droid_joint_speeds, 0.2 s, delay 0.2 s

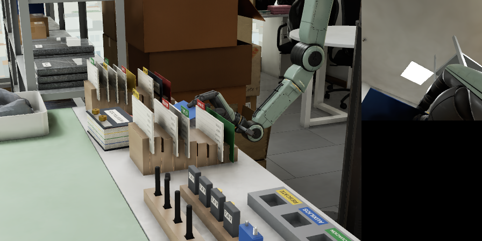R joints -29 2 44 9 78 10, 524 234 69, 87 49 -4, 16 -20 97, 0, tips 19 47 148, 23 65 150, 8 54 76, -14 52 67. Torso joints 710. Base. Camera 286 1945 583, 15 -94 -31, -99 -16 -1

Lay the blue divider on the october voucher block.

[0.00, -0.33, 0.54, 0.01, -0.22, -0.03, 0.99, -0.003, -0.029, 0.003, -0.005, 0.029, 0.003, 0.000, -0.007, 0.018, 0.000, -0.005, 0.025, 0.000, 0.000, 0.000, 0.00]
